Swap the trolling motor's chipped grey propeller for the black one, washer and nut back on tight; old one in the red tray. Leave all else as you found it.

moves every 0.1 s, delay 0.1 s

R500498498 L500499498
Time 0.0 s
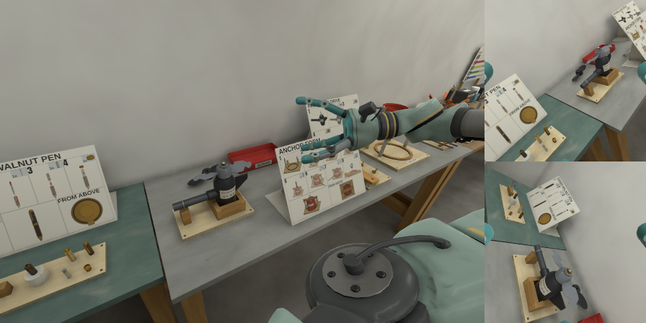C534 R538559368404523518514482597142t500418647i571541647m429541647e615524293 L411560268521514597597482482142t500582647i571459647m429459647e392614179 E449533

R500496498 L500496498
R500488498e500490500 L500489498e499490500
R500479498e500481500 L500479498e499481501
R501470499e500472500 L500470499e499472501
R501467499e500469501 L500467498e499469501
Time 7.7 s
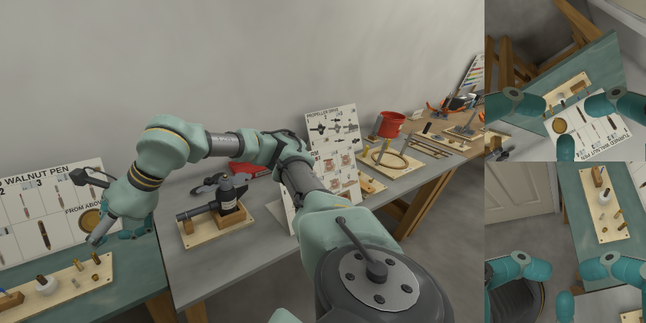C534 R435591323441579483514530594028t500478633i520511632m481511632e527568365 L374590232471588538412491454040t500528632i524486632m476486632e383576151 E449533

hold
L501499499
hold
R502498499
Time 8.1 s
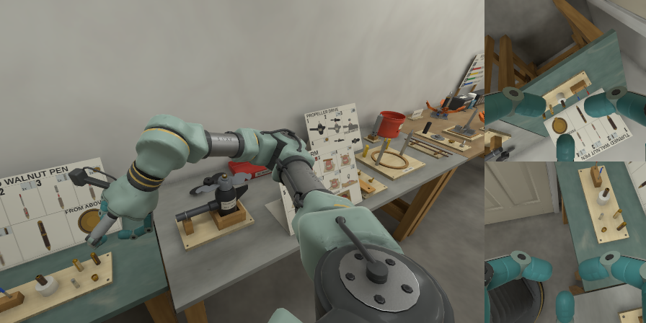C534 R435591323441579484514530594028t500478633i520511632m481511632e527568365 L374590232471588538412491454040t500528632i524486632m476486632e383576151 E449533

R503497499
hold
hold
hold
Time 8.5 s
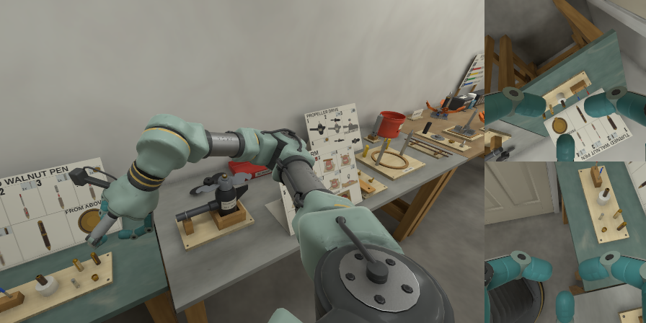C534 R435591323441579484514530594028t500478633i520511632m481511632e527568365 L374590232471588538412491454040t500528632i524486632m476486632e383576151 E449533

hold
B501500498
B502498493
B505496484
B507494474
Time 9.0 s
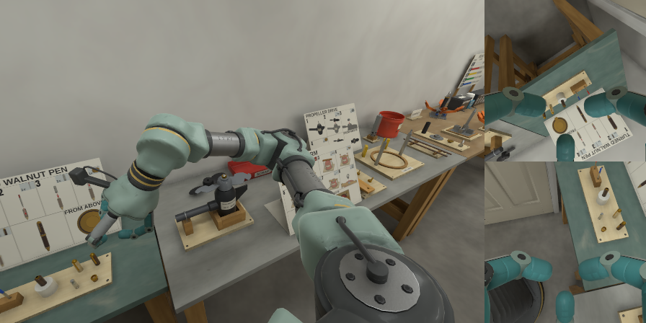C534 R435590323441579484514530594028t500478633i520511632m481511632e527568365 L374590232471588538412491454040t500528632i524486632m476486632e383576152 E449533

R502500502499500500500 B510493465
B512491457
B515489449
B517487441
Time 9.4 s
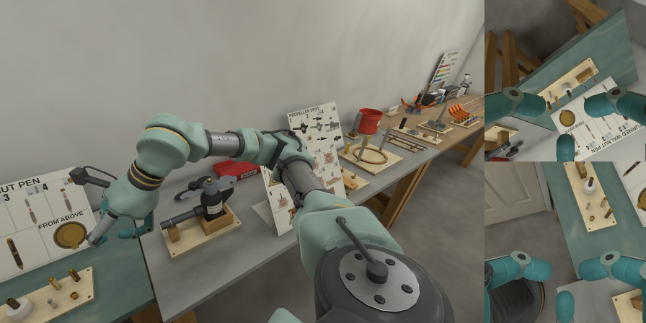C534 R435591323441579483515531594028t500478633i520511632m481511632e527568365 L374590232471588538412491454040t500528632i524486632m476486632e383576152 E449533

B519485434
B520484428
B522483423
B523481418
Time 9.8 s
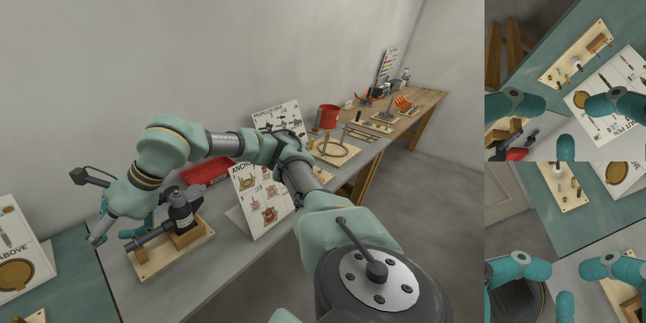C534 R435591323441579483514531594028t500478633i520511632m481511632e531568366 L374590232471588538412491454040t500528632i524486632m476486632e381576156 E449533

L502498500 B524480415
B524480412
B525480410
B525479409
